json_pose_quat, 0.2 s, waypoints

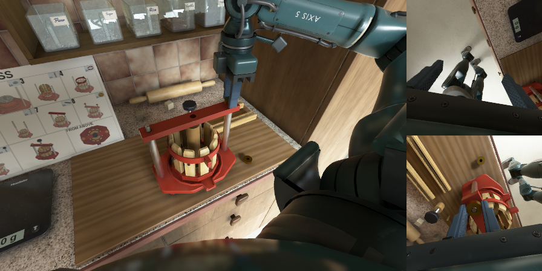R 369 -350 1144, 1 0 -100, -91 40 -1, 27. L 282 281 1244, 0 0 -100, 65 -76 0, 110. Base. Head -38 45. Camera 94 -50 1410, 56 -44 -70, -61 -79 0
{"right": {"position": [0.369, -0.350, 1.144], "rotation": [0.006, -0.546, 0.838, -0.005], "gripper": 0.027}, "left": {"position": [0.282, 0.281, 1.244], "rotation": [0.001, -0.939, -0.345, 0.000], "gripper": 0.110}, "base": [0.000, 0.000, 0.000], "head": [-0.661, 0.779]}

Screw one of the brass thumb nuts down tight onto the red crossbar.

{"right": {"position": [0.369, -0.350, 1.145], "rotation": [0.007, -0.360, 0.933, 0.000], "gripper": 0.023}, "left": {"position": [0.282, 0.280, 1.244]}, "base": [0.001, 0.000, 0.000], "head": [-0.655, 0.776]}
